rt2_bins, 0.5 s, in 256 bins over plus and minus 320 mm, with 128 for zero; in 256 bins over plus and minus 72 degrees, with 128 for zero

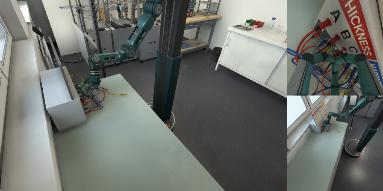R 688 146 128, 63 -2 -77, 36 -88 32, 1, tips 0 -10 137, 5 3 134, -9 5 138. Base. Camera 770 1008 792, -41 -65 -64, -86 52 2

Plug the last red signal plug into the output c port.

0 133 128 128 128 128 128 255 128 129 127 127 128 127 129 127 127 128 128 128
